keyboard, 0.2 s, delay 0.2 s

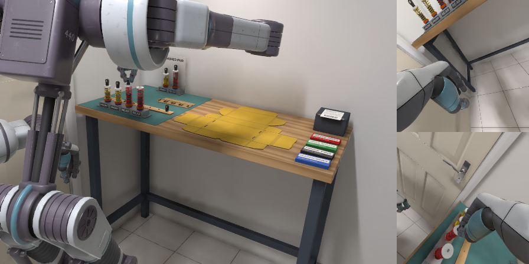R -273 331 1423, 1 100 -1, -95 1 32, 0, tips 21 46 153, 24 69 155, 9 55 85. L -441 645 1131, 0 100 0, -19 0 -98, 20, tips 22 -38 153, 30 -78 154, 6 -78 154. Base. Camera 1333, 2 36 93, 100 -6 0

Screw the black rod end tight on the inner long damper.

R> d1 f1 e16 index 0 0 -1 middle 0 0 -2
